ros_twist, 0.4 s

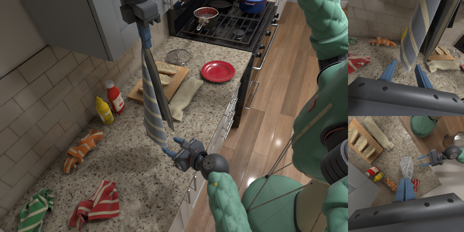R 700 185 1020, 0 -1 -100, -84 55 0, 2. L 628 279 660, 86 -38 -34, -41 -91 0, 49. Base. Camera 411 681 1366, 27 -58 -76, -94 -33 -8

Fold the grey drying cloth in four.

right_twist: {linear: {x: 0.000, y: 0.000, z: 0.000}, angular: {x: 0.00, y: 0.00, z: 0.00}}
right_gripper: {position: 0.000}
left_twist: {linear: {x: -0.010, y: -0.080, z: -0.018}, angular: {x: -0.02, y: -0.01, z: -0.45}}
left_gripper: {position: 0.035}
cmd_vel: {linear: {x: 0.000, y: 0.000}, angular: {z: 0.000}}
